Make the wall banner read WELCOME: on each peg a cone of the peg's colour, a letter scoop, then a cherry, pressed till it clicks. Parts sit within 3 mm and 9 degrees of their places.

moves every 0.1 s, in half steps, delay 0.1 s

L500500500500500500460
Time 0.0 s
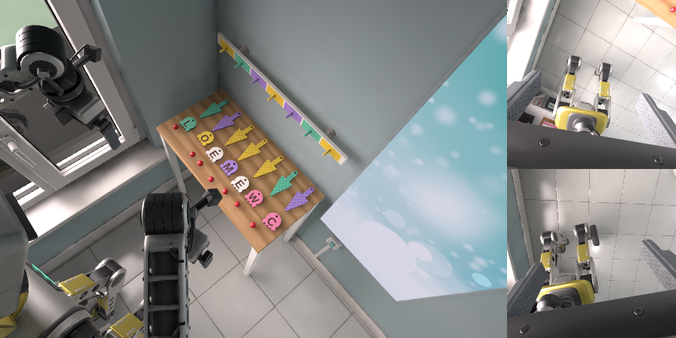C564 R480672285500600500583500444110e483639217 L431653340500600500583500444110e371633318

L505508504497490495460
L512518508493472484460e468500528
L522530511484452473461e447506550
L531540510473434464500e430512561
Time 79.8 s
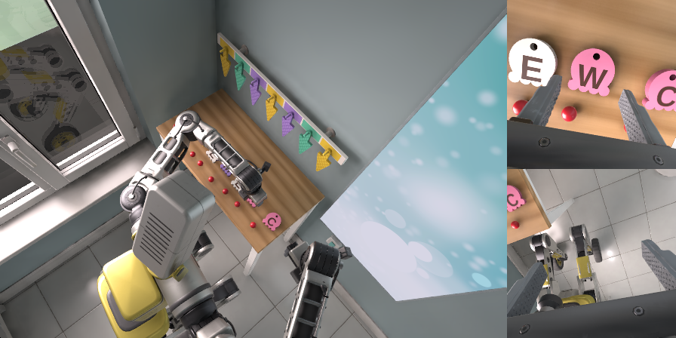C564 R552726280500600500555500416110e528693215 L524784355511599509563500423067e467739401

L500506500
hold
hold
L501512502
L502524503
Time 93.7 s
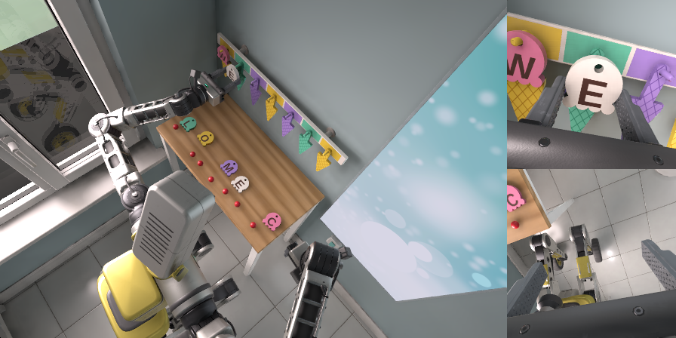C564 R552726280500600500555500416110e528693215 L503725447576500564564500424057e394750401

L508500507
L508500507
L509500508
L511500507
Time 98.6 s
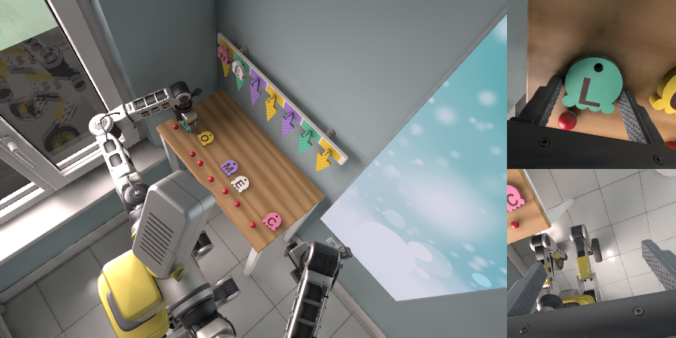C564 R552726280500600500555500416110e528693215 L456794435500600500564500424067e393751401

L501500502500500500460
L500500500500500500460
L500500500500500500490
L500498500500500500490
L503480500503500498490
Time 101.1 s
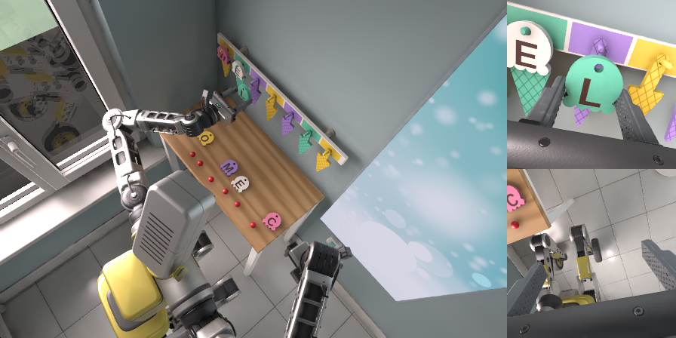C564 R552726280500600500555500416110e528693215 L514726428576502565565500424057e405749406

hold
hold
hold
hold
L502500503
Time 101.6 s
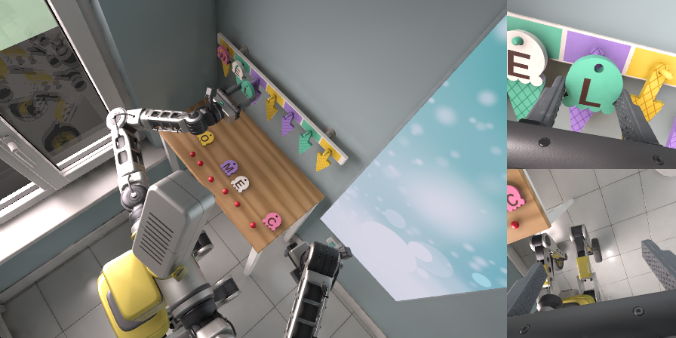C564 R552726280500600500555500416110e528693215 L516725430576500565565500424057e407749407

L506498508
L509500508
L509500508
L509500508
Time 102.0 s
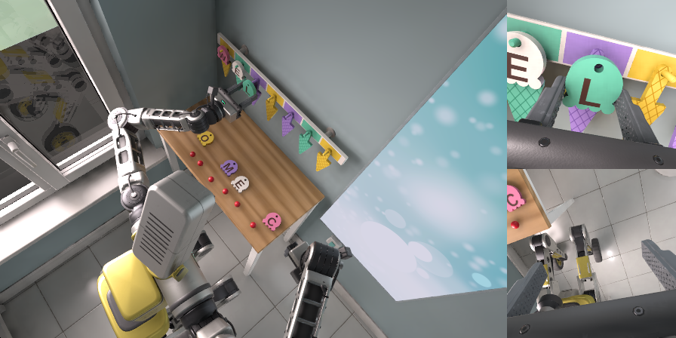C564 R552726280500600500555500416110e528693215 L517725431576501565565500424057e408749408

L508500507
L508500507
L509500508
L511500507
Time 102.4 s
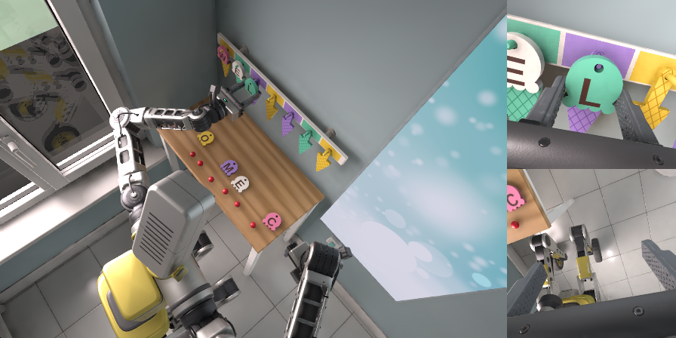C564 R552726280500600500555500416110e528693215 L519725433576500565565500424057e410749408

L509500508
L509500508
L508500507
L505500504
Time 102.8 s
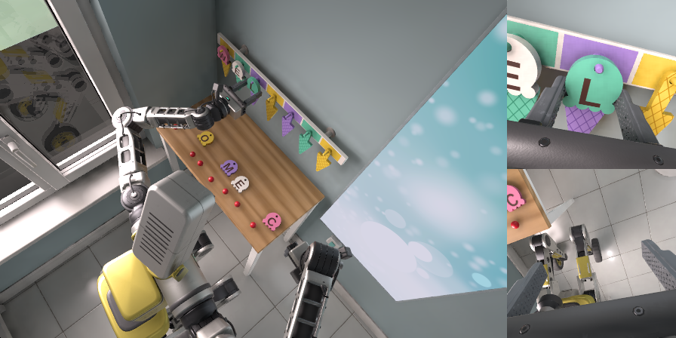C564 R552726280500600500555500416110e528693215 L521725435576500565565500424057e412749409

hold
hold
L500500500500500500510
hold
hold
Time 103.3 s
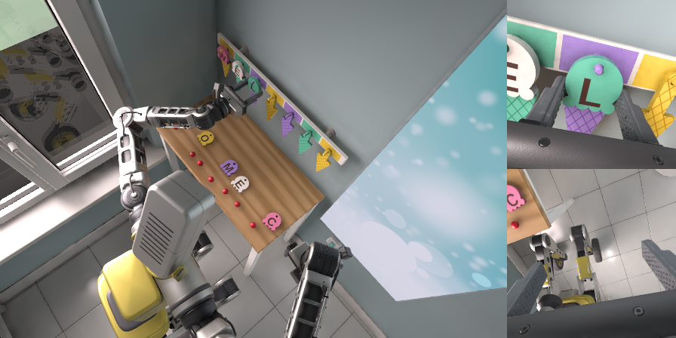C564 R552726280500600500555500416110e528693215 L522725435576500565565500424067e412749409

L487502487
L468506469
L461518439493500508500
L468536406483500518500
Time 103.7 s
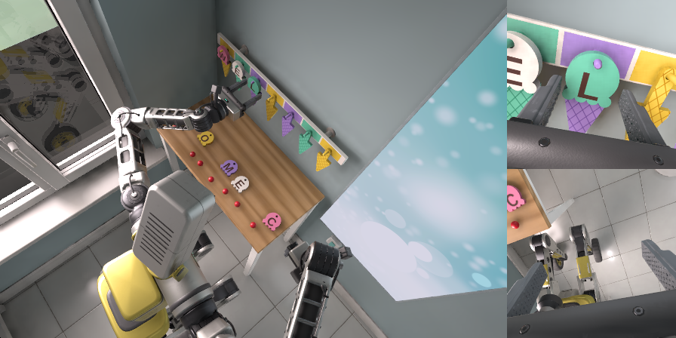C564 R552726280500600500555500416110e528693215 L518725432576500565565500424067e409749408

L487548389476500524500
L507556385471498530500e575474518
L524558388466498534500e610466518
L531556390465498537500
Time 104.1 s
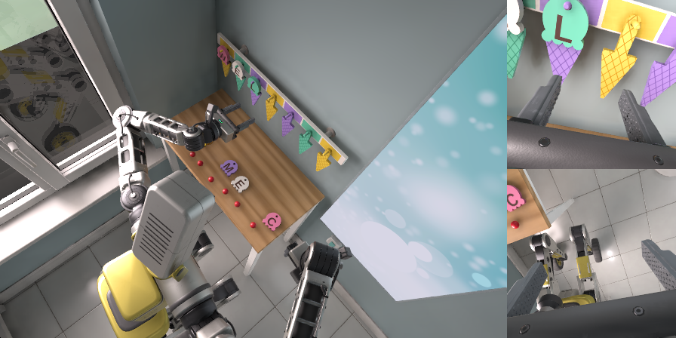C564 R552726280500600500555500416110e528693215 L515735410574523563565498424067e415747409

L533556393465498537500
L534554397463498537500e625462484
L534554397463498537500e609454474
L536554399464498538500e591440464
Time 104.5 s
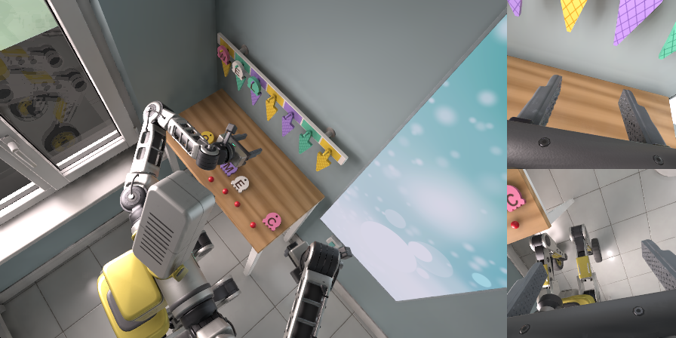C564 R552726280500600500555500416110e528693215 L522747387562557553567496426067e443739409

L537556401464498538500e584444458
L535554402464498538500e579452451
L537556401464496538500e582474449
L537556401465496537500e588500447
